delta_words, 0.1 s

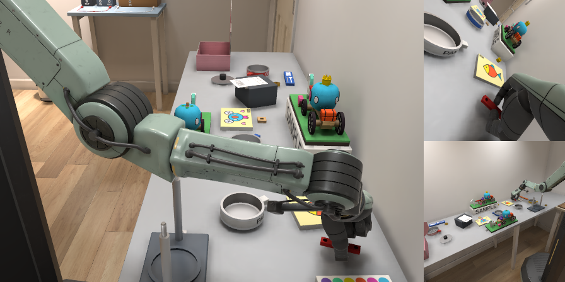R 255 535 537, 24 96 -10, 37 0 93, 2, tips 23 40 128, 24 71 130, 8 52 84, -13 48 74. Base. Camera 558, 0 49 87, 100 0 0

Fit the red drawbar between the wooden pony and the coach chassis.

R left 6 up 40 away 12 cw 1 close 2t500502500i500498500m500500498r500501498 B500500500
